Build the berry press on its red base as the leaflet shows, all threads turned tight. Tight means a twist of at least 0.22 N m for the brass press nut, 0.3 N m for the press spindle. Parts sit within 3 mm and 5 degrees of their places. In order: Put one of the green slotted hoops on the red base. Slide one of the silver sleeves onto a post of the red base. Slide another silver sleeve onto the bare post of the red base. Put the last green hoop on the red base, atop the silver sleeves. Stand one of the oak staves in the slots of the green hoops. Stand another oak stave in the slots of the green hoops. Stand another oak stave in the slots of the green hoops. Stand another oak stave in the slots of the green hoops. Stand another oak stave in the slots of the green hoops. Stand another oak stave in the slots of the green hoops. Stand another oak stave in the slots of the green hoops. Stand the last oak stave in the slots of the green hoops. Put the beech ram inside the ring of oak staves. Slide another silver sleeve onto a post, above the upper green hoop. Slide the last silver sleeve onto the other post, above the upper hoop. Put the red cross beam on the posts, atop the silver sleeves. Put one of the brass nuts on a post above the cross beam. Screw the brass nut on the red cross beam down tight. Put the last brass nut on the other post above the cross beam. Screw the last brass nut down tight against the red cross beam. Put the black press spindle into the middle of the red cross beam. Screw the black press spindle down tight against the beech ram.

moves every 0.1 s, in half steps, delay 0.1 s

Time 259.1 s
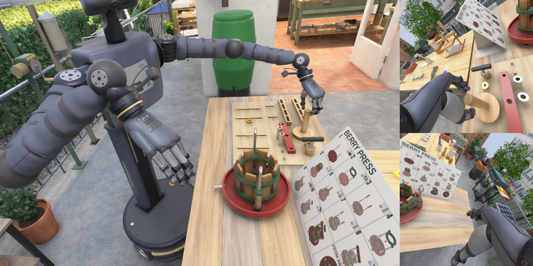C537 R474590344500600500581500442096t515488623i521606624m504606625r487607622l472604602e387584343 L610650477500600500458500591042t514481624i524425625m506425626r490460566l479461560e532589535

L500510500
hold
L498500500
Lt501495500i500504500m500505500
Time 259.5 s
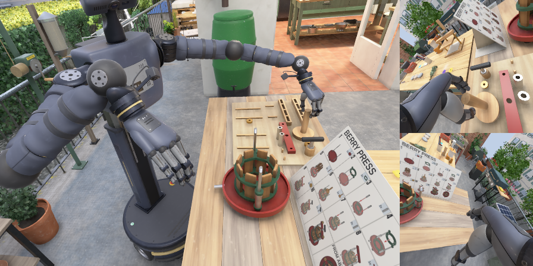C537 R474590344500600500581500442096t515488623i521606624m504606625r487607622l472604602e387584343 L610651477500600500458500591042t514481624i524425625m506425626r490460566l479461560e532590534

Li500505500
Lt500495500i500505500m500505500
L500500500t500496500i500505500m500506500
Lt500496500i500505500m500505500
